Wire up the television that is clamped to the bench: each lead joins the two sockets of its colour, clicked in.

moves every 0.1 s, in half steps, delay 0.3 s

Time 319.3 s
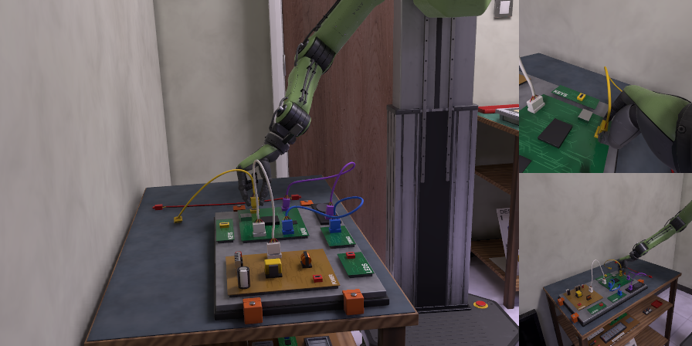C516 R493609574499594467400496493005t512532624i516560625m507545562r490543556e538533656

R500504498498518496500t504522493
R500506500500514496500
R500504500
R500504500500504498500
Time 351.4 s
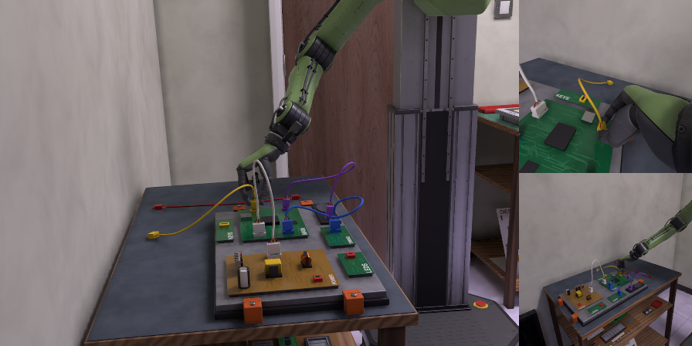C516 R493608573501592461400499496005t516534624i517562625m507545563r490543556e539532656

hold
hold
R498502502496500498500
R496502502492502497500t503519494
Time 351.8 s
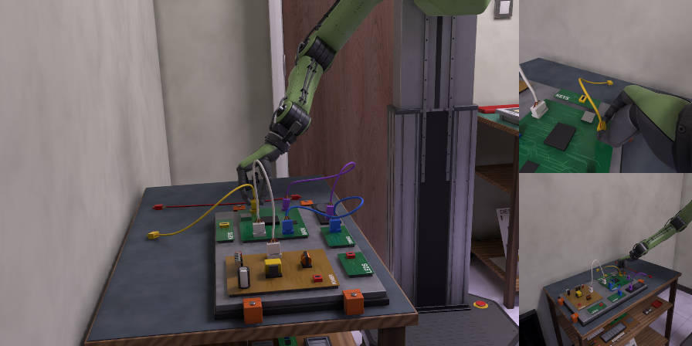C516 R493608573501592461400499496005t516534624i517562625m507545563r490543556e539532656

R494500501490502497500
R494500501490502497500
R494502501
R496502500498498500500
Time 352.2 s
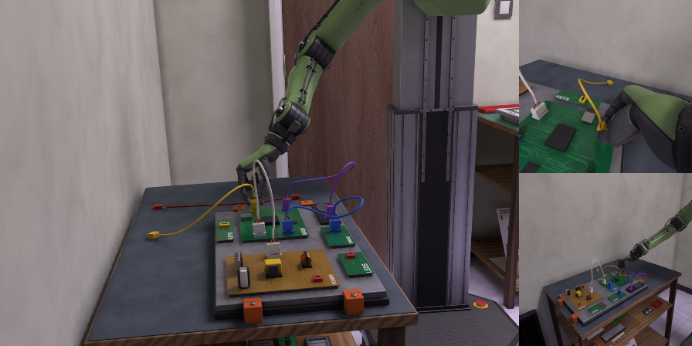C516 R493608573502590457400500497005t516533625i517561625m507545563r490543556e538532657

R496502498504496502500
R496504498506494505500
R498504498508500503500
R500504500510504501500
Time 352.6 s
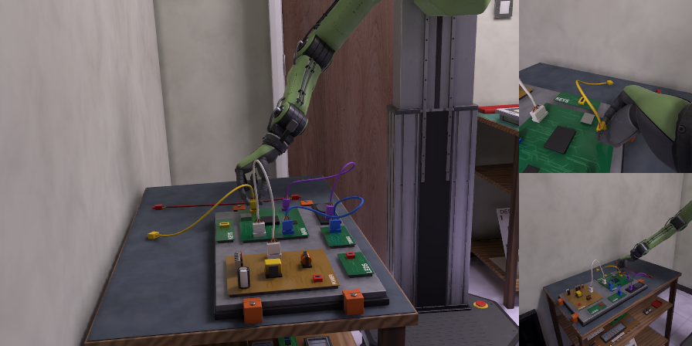C516 R492609573502590456400500495005t517533625i517561625m507545563r490543556e538532657

Rt502520493i502482494
R498504500504502500500
R498504500
hold
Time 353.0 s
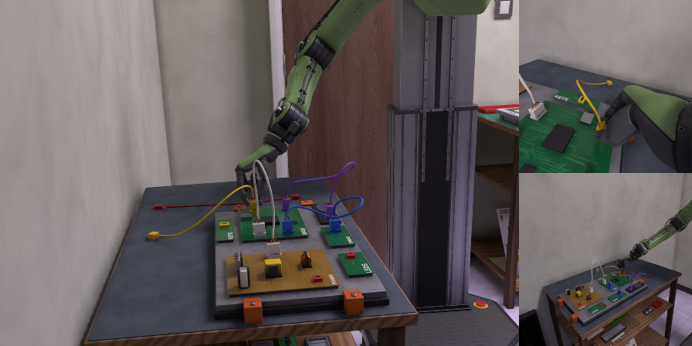C516 R492609573501592460400499496005t517533625i517561625m507545563r490543556e539532656

hold
hold
hold
R500504500500498500500
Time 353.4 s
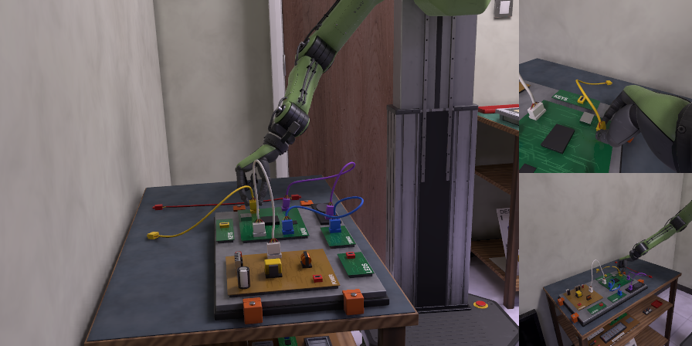C516 R492609573500592461400499496005t517533625i517561626m507545563r490543556e539532655

R500504500498496500500
R500504502498494500500
R502504502500494500500
R502506500502498500500
R502506500502504498500
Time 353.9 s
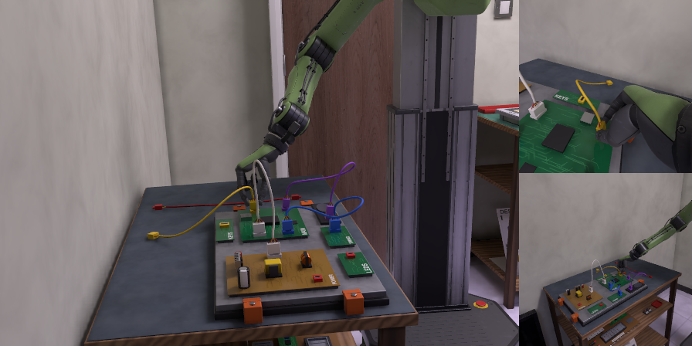C516 R492609573501592460400499495005t517533625i517561626m507545563r490543556e538532656

hold
R502506502500498500500
R500506502500494500500
hold
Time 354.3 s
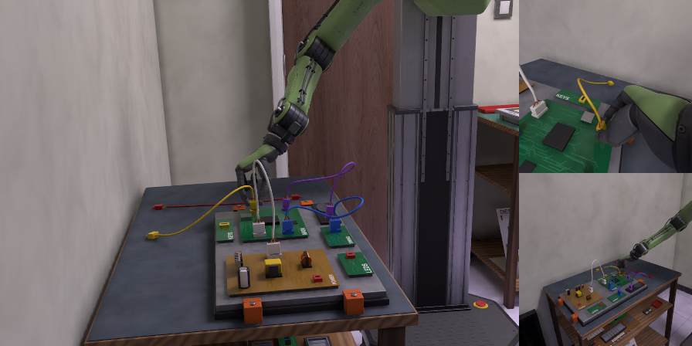C516 R492609573501592460400499495005t517534625i518562626m507545563r490543556e539532656

hold
R502504500
hold
R504504500t501519493i501480492
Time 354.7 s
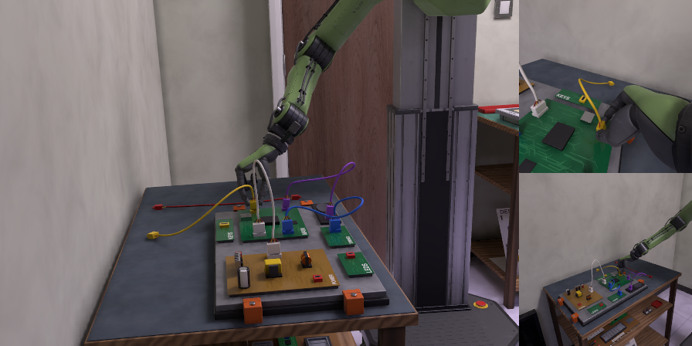C516 R492609573501592460400498492005t517533625i518562626m507545563r490543556e538532657

hold
hold
R504506502
R504508502
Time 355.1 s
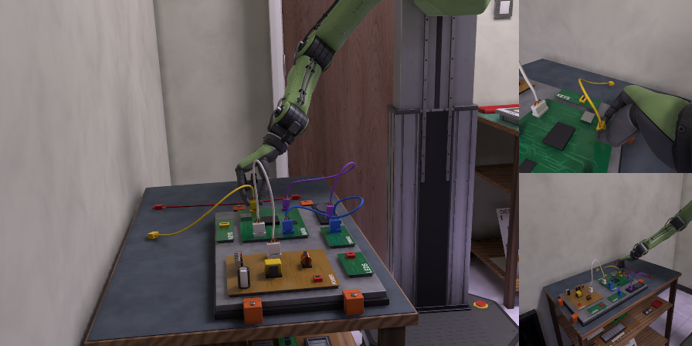C516 R493609573501592460400498492005t517534624i515562625m507545563r490543556e538532657

hold
hold
R502508502498492500500
R502508504496486502500
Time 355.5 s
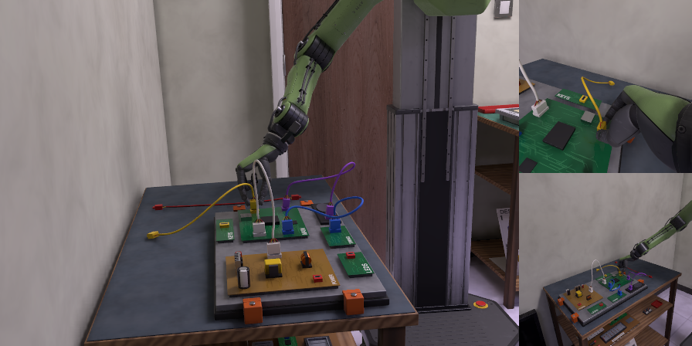C516 R493609573502592460400498492005t517534624i515562625m507545563r490543556e538532657

R501506506500496500500
R503506506504508498500
R504508502500500498500t499519494
R502508504498488500500
